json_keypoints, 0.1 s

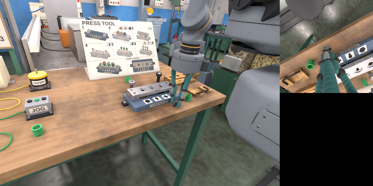R 400 7 19, 0 1 -100, -26 97 1, 20. Camera 49 396 335, 74 -45 -50, -48 -87 7
{"arm": {"points": [400.0, 6.1, 139.3, 405.3, -12.6, 19.2, 395.0, 26.2, 19.4]}}

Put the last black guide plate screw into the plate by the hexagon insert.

{"arm": {"points": [399.6, 6.5, 133.3, 405.3, -12.7, 13.3, 395.0, 26.2, 13.3]}}
